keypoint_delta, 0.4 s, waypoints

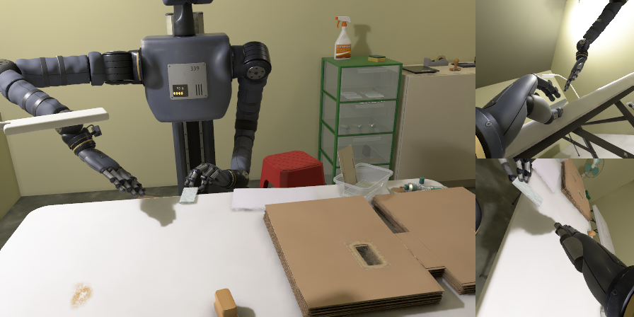R -368 493 1008, -6 97 -23, 97 0 -25, 30, tips 55 104 75, 27 143 97, 4 154 102, -17 145 98, -40 123 85. L -159 541 1151, -58 26 -77, 16 97 21, 20, tips 15 -30 124, 24 -64 125, 6 -64 125, -10 -40 66, -21 -39 59. Camera 550, -1 36 93, 100 3 0

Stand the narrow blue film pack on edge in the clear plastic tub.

R500500500504500499496500501i501500500m500500500r500500500l500500500 L500500500498490498502510503t500496500i500507500m500507500r500500500l500500500
